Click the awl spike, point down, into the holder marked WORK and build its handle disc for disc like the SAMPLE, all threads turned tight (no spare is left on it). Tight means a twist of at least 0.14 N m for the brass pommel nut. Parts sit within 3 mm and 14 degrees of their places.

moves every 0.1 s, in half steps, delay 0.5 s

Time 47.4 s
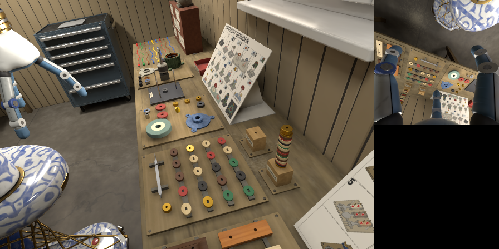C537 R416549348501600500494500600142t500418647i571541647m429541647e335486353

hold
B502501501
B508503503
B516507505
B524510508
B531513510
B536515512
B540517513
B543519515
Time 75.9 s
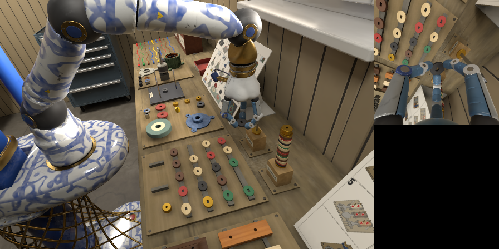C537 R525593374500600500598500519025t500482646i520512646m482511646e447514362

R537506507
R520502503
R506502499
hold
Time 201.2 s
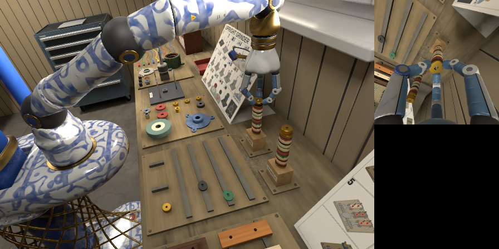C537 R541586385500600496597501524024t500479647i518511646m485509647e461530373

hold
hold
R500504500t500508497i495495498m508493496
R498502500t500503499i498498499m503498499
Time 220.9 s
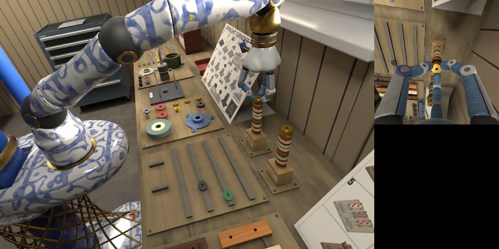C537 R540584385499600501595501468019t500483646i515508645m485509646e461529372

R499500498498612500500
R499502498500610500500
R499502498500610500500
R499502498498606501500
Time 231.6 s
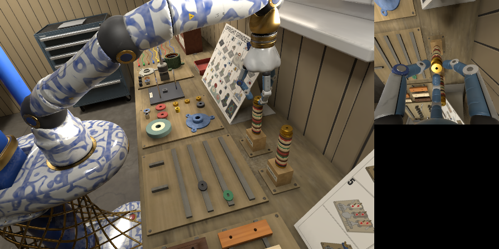C537 R540584385500600500593500464030t500476647i520512646m480511646e460529371

R500500500500390500500e501510488
R500498500500390500500
R500500498500390498500
R500500502500390498500
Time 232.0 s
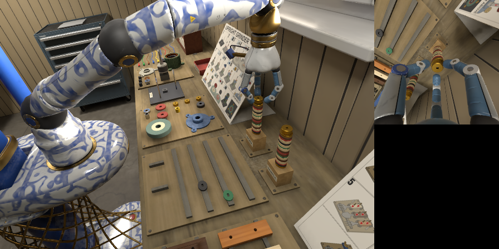C537 R540584385500600500589500546032t500476647i520512647m479512647e461531370

R500498500500390500500
R500500500500390500500
R500500500500390500500
R498500500502388500500e502512490
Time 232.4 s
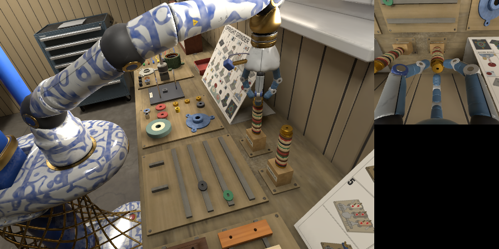C537 R540584385500600500525500597033t500476647i521512647m479513647e462532368

R500500500502388500500
R500498498500392498500
R500500500500412498500
R500500500500438500500
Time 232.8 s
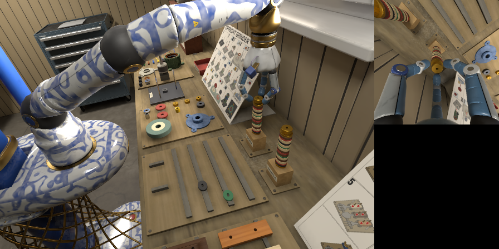C537 R540584385500600500445501584033t500476647i521512647m479513647e462533367

R500500500500468500500
hold
hold
R500500500500500500500
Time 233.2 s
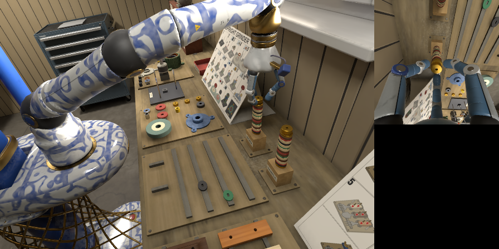C537 R540584385500600500402500517033t500476647i521512647m479513647e462535365

hold
Rt500503500i497499500m503498500
Rt500505500i495498500m505497500
R500502500t500505500m505497500
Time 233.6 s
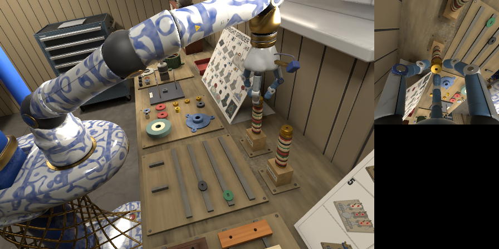C537 R540584385500600500400500496033t500476647i521512647m479513647e462535365

Rt500501499i498499499m502498499
Rt500503498i495497497m506496497
Rt500507497i490494495m511493494
R500500500500504500500t500506498i493495497m509494496
R500500500500524500500t500504499i495497498m508495496
R500500500500548500500t500505498i493496497m509495495
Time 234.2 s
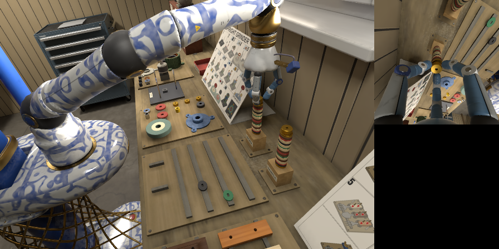C537 R540584385500600500400500496024t500480647i517510647m483511647e462535365

R500500498500576500500t500506497i491496495m510493494e500500500
R500500498500600502500t500507497i490496495m511492494
R500500498500610502500t500508496i488495494m512491493
R500498500498610500500t500509496i487494493m513490492
R500498500498612500500i486493493m514490492
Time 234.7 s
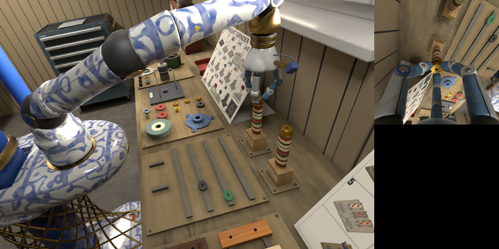C537 R540585385500600500400500504020t500482645i515509645m484510646e462535365

R500500498500610502500e499498504
R500500498500612502500i486494493
R500500498500612500500m513489492
R500500498498610500500
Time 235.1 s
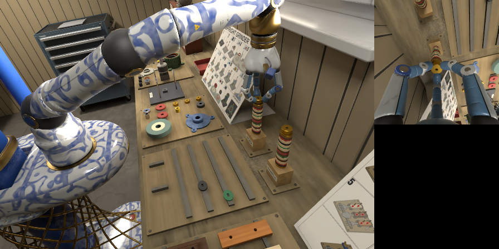C537 R540585385500600500425500566020t500483645i515508645m485510646e462534366

R500500498500612500500
R500500498500610500500e500498502
R500500498500612502500
R500500498500612502500
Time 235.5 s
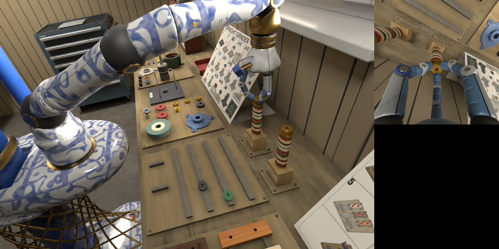C537 R540585385500600500500500600019t500483645i515508645m485510646e462533367

R500500498498612500500
R500500498498610500500
R500500498500610500500i485495493
R500500498500610500500
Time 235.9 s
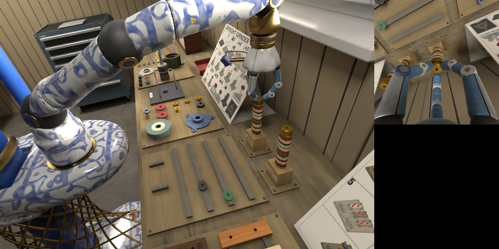C537 R540585385500600500574500567019t500483645i515509645m485510646e461531368

R499500498500612502500e499498504
R499500498500612502500
R500500498498610500500
R500500498498610500500t500510495m512490493
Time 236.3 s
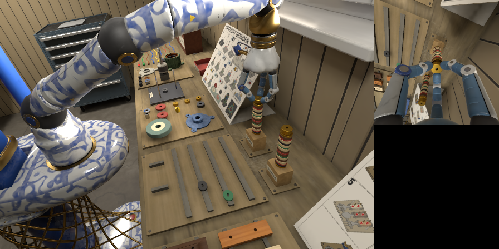C537 R540585385500600500599500489019t500482645i515508645m485510646e461530371

R499500498498612500500
R499500498500612502500
R499500498500610502500e499498504
R500500500498612500500
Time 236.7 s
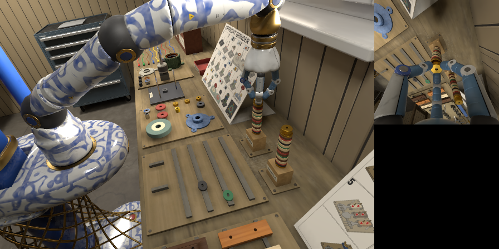C537 R540585385499600501558501418019t500482645i515508645m485509645e460529372

R500500500498608500500
R500500500500586500500
R500500500500562500500
R500500500500534502500
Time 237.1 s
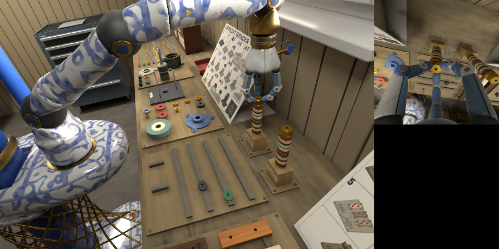C537 R540585385500600500478500402019t500482645i515508645m485509646e460527375

Rt500509497i489497495m511493494
Rt500507497i492498496m509494495
hold
Rt500505498i494498497m507495497
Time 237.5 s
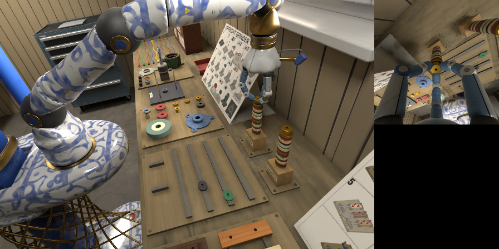C537 R540585385500600500416501445019t500482645i514508645m484508646e459526376

Rt500502499i497499499m503498499
R498498500500496500500t500499500i500499500m499500500
R500498500500478498500t500499500i501500500
R500498500500452498500t500498500i501501500m498501500
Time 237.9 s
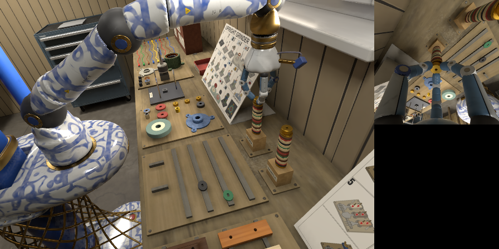C537 R540585385500600500409500458020t500482645i514509645m484509646e460526377

R500498500500422500500t500498500i502501500
R500500500500400500500t500498500i502501500m499501500e503510486
R500500500500390500500
R499500498500388500500t500499501i503501501m498502500
R500500502502390500500t500499501i503501501
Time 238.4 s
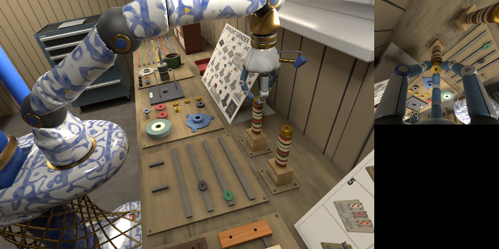C537 R540584385500600500412500452023t500480646i515509645m482509647e459526377

R500498500502388499500t500498501i503501501
R500498498502388499500
R500500500500390500500i502501500
R500500500500388500500t500499500e505510489
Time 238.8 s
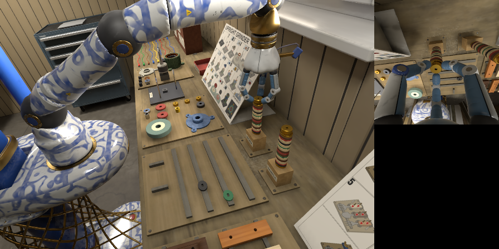C537 R540584385500600500464500407027t500478646i517510645m481510647e460528375

R500500500502388500500i501501500
R499500498502390500500
R500500502500388500500
R500500502500390498500
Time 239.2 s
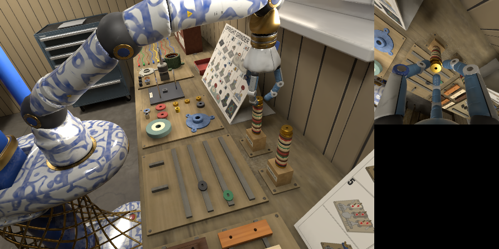C537 R540584385500600500546500411031t500477647i520511646m479512647e460528373

R500500500500388498500
R500498500500390500500e505512489
R500500500500390500500
R500500498502388500500
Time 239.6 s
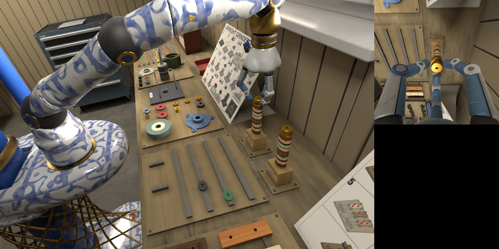C537 R540584385500600500597500475033t500476647i521512646m479512647e461530371

R498500500500394500500
R500500502500412500500
R500498500500438500500
R500500500500466500500
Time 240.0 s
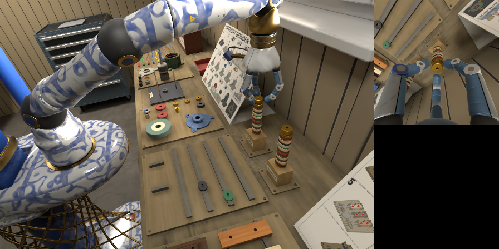C537 R540584385500600500583500556033t500476647i521512646m479512647e461531369

hold
hold
Rt500503500i498499500m502499500
R498500501t500505500i497498500m504498500
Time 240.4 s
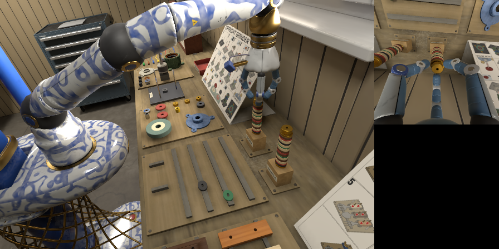C537 R540584385500600500520500598033t500476647i521512646m479512647e461532367

Rt500505500
R500500500t500505500i496498500m504498500
Rt500504500i496498500m504497500
R500500500500504500500
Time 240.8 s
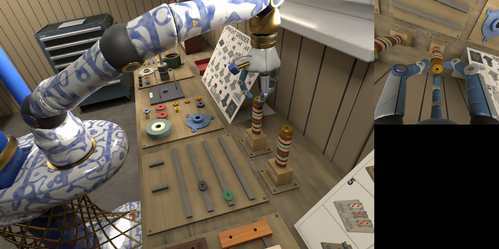C537 R540585385500600500505500600033t500476647i521512646m479512647e461532367

R498500500500522500500t500504498i496498498m505497497
R500500500500546500500t500512494i486492492m515491491
R500500500500576500500t500519490i478487486m524486484
R500500500500598500500t500519489i477487485m524485484e499498504
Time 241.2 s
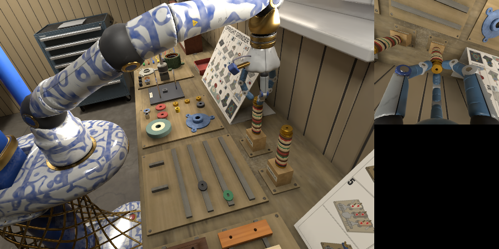C537 R540585385500600500506500600024t500481647i518510646m483510647e461532367

R498498500500608500500t500520489i475487484m524484483
R500498500500610502500t500520488i474487483
R500498500500608502500t500520489m524482483
R500498500500604500500i474488483
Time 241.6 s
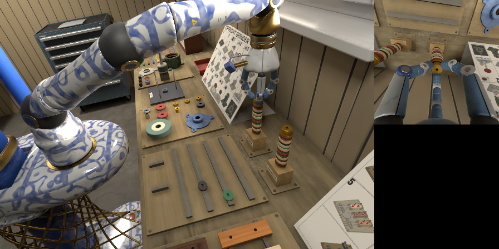C537 R540585385500600500530500595019t500483646i516509646m485510646e461532368

R500498500498586500500
R500498500500564500500e500498500
R500498498500546500500
R499498498500536500500
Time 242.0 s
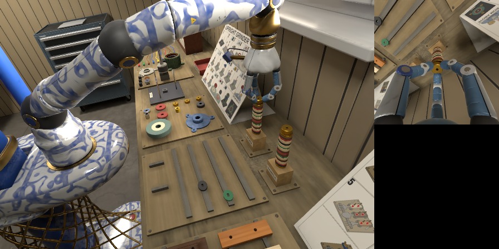C537 R540585385499600500590500544018t500484646i516508645m486510646e461531369

R500498500500532500500
R500498498500532500500t500518490i476491486m520483485
R500498498500532500500t500520489i474490484m521482484
R500498500500532500500t500521488i472490483m521481483
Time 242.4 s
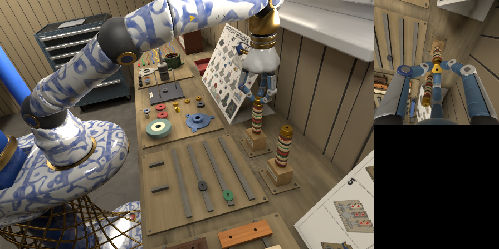C537 R540585385500600500599500486018t500484646i516508645m486510646e460530370

R500498500500532500500i472491483
R500498498498532500500m521480483
R500498498498534500500
R500498498500534500500
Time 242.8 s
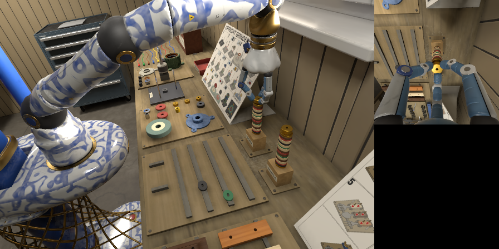C537 R540585385500600500594500465018t500484646i517507645m487510646e460529371

R500498498500532500500i471493483m520479483
R500498500500532500500
R500498500500534500500t501521488i470494483m519478483
R500498498500534500500
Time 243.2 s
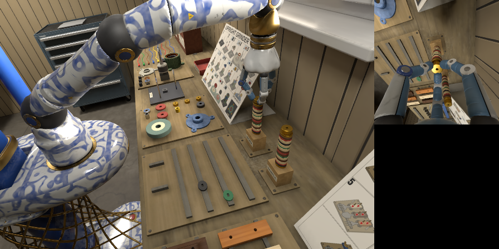C537 R540585385500600500581500441018t500484646i517506645m487511646e460529372

R500498498500534500500t501521488i469496483m517475483
R500498498498532500500
R499498498498520500500t501521488i471499484m517472482
Rt501520489i471501485e500502492
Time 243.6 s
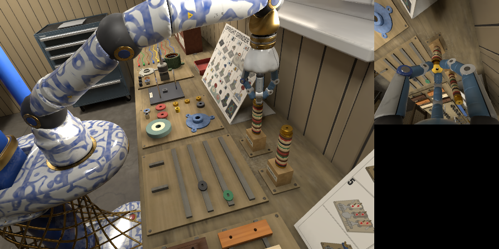C537 R540585385500600500564500423018t500484646i517505645m488512645e460528372

Rt501520489i471502485m516470482
Rt501520489i472503486m515470483
hold
R497498495500504500500t501519489i472505486m514469483
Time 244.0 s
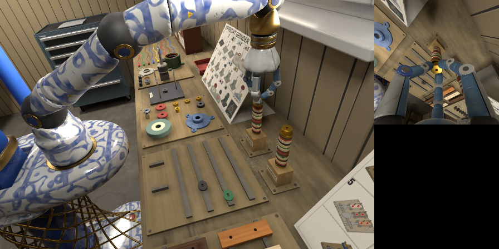C537 R540585385500600500545500411018t500484646i516503645m488514646e460528373

R497498495500514500500t501519489
R497500495500526502500t501519489i472506486
R497500497500532502500t501520489i471506486m515469482
R499498496500534500500t501520489i468505484m522478481
R497498487498536500500t500514493i478488485m519506493
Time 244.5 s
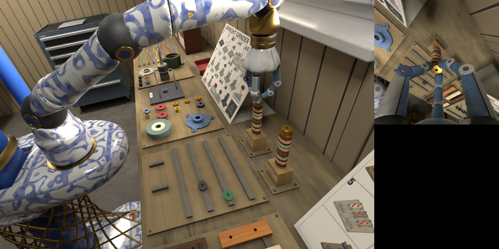C537 R540585385500600500544500410018t500484646i516503645m488513646e460528372

R492498484498532501500t500511494i481489487m517506494
R491502486500520502500t500508496i485492490m514507496
R492506490t500507496i485495491m513505496
Rt500505497i487497493m511506497
